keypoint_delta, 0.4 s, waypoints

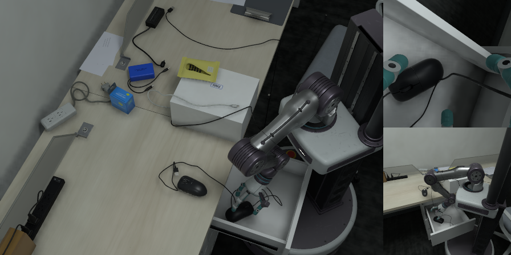R 144 1664 730, -46 81 -37, -86 -30 40, 89, tips 0 -51 123, 44 25 124, -45 26 123. Camera 2280, -2 84 53, 100 2 0

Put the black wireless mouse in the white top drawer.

R467340440545526556520515470t500498500i502501500m498501500
